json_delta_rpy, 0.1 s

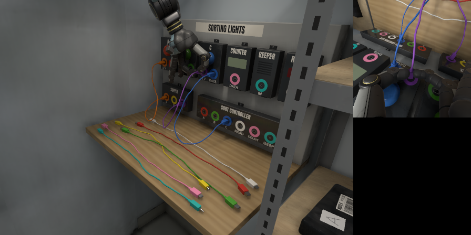R 887 124 246, 40 -31 -86, -17 90 -40, 6, tips 0 -17 157, 30 126 156, 0 12 159, -30 118 163. Camera 255 -535 447, 57 71 -40, 79 -62 3

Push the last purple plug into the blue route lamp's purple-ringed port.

{"arm": {"position": {"x": 1.5, "y": 0.0, "z": 0.2}, "grip": 0.00}}
